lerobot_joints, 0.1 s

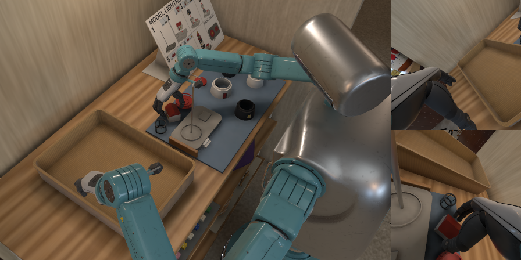R joints 70 14 -54 70 57 -79 -12, 594 -64 51, -12 -17 -98, 58 79 -21, 59, tips 15 10 124, 21 84 125, 4 84 126. L joints 11 82 24 121 78 -83 28, 443 422 247, 0 0 -100, -100 0 0, 96, tips 15 12 123, 21 -106 124, 4 -106 125. Torso joints 252. Base. Camera 85 647 975, 32 -56 -77, -84 -53 4
{"right_j1.pos": 70.4, "right_j2.pos": 13.7, "right_j3.pos": -53.7, "right_j4.pos": 69.6, "right_j5.pos": 57.4, "right_j6.pos": -78.7, "right_j7.pos": -11.7, "right_grip.pos": 62, "right_thumb_x.pos": 14.8, "right_thumb_y.pos": 9.8, "right_thumb_z.pos": 124.2, "right_index_x.pos": 21.1, "right_index_y.pos": 84.0, "right_index_z.pos": 125.2, "right_middle_x.pos": 4.1, "right_middle_y.pos": 84.0, "right_middle_z.pos": 125.8, "left_j1.pos": 11.3, "left_j2.pos": 81.7, "left_j3.pos": 23.6, "left_j4.pos": 121.1, "left_j5.pos": 77.8, "left_j6.pos": -83.0, "left_j7.pos": 27.7, "left_grip.pos": 100, "left_thumb_x.pos": 15.1, "left_thumb_y.pos": 12.0, "left_thumb_z.pos": 123.1, "left_index_x.pos": 21.2, "left_index_y.pos": -105.6, "left_index_z.pos": 124.2, "left_middle_x.pos": 4.1, "left_middle_y.pos": -106.2, "left_middle_z.pos": 125.3, "t1.pos": 252.2, "forward.pos": 0.0, "left.pos": 0.0, "turn_left.pos": 0.0}

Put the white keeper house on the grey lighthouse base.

{"right_j1.pos": 69.2, "right_j2.pos": 13.6, "right_j3.pos": -54.1, "right_j4.pos": 68.8, "right_j5.pos": 56.8, "right_j6.pos": -77.1, "right_j7.pos": -12.4, "right_grip.pos": 62, "right_thumb_x.pos": 14.8, "right_thumb_y.pos": 9.5, "right_thumb_z.pos": 124.2, "right_index_x.pos": 21.0, "right_index_y.pos": 84.1, "right_index_z.pos": 125.2, "right_middle_x.pos": 4.1, "right_middle_y.pos": 83.9, "right_middle_z.pos": 125.8, "left_j1.pos": 11.3, "left_j2.pos": 81.7, "left_j3.pos": 23.6, "left_j4.pos": 121.1, "left_j5.pos": 77.8, "left_j6.pos": -83.1, "left_j7.pos": 27.7, "left_grip.pos": 100, "left_thumb_x.pos": 15.1, "left_thumb_y.pos": 12.0, "left_thumb_z.pos": 123.1, "left_index_x.pos": 21.2, "left_index_y.pos": -105.6, "left_index_z.pos": 124.2, "left_middle_x.pos": 4.1, "left_middle_y.pos": -106.2, "left_middle_z.pos": 125.3, "t1.pos": 252.3, "forward.pos": -0.1, "left.pos": -0.1, "turn_left.pos": 0.0}
